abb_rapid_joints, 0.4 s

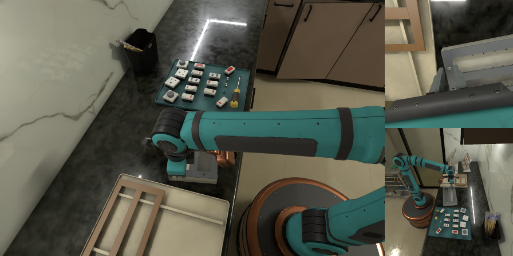R joints 12 -5 113 0 72 168, 582 -108 72, -1 0 -100, 1 -100 0, 22. Base. Camera 513 157 692, 6 -57 -82, -100 -6 -3
MoveAbsJ [11.7,-4.9,112.6,-0.1,72.5,167.9], vmax, fine, tool0;
g_MoveTo 22.0;
Set_base [0.0,0.0,0.0];

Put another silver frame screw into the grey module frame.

MoveAbsJ [12.6,-5.3,111.7,-0.1,73.6,166.9], vmax, fine, tool0;
Set_base [-0.2,-0.2,0.0];
